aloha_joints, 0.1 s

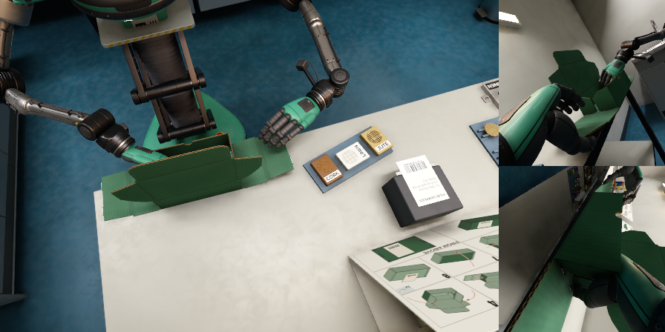R joints 39 42 -52 111 28 -39 -39, 552 -63 869, 78 -9 -62, 12 99 1, 0, tips 15 38 124, 20 51 125, 4 50 124, -13 48 122, -27 49 109. L joints 16 53 -14 85 139 -63 -84, 489 244 896, 20 -70 -68, -36 59 -72, 58, tips 15 -10 124, 21 -83 125, 4 -83 125, -13 -83 122, -27 -85 109. Torso joints 252. Base. Camera 844 94 1565, -39 10 -92, 29 96 -2
[0.279, 0.924, -0.243, 1.485, 2.423, -1.095, -1.467, 0.60, 0.015, -0.010, 0.124, 0.021, -0.083, 0.125, 0.004, -0.083, 0.125, -0.013, -0.083, 0.122, -0.027, -0.085, 0.109, 0.675, 0.729, -0.916, 1.942, 0.489, -0.684, -0.673, 0.00, 0.015, 0.038, 0.124, 0.020, 0.051, 0.125, 0.004, 0.050, 0.124, -0.013, 0.048, 0.122, -0.027, 0.049, 0.109, 0.252, 0.000, 0.000, 0.000]

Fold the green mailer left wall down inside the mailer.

[0.319, 0.953, -0.247, 1.564, 2.395, -1.069, -1.386, 0.59, 0.015, -0.011, 0.124, 0.021, -0.083, 0.125, 0.004, -0.083, 0.125, -0.013, -0.084, 0.122, -0.027, -0.085, 0.109, 0.673, 0.720, -0.925, 1.913, 0.485, -0.675, -0.679, 0.00, 0.017, 0.058, 0.116, 0.020, 0.040, 0.120, 0.004, 0.047, 0.123, -0.012, 0.045, 0.120, -0.028, 0.048, 0.109, 0.251, 0.000, 0.000, 0.000]
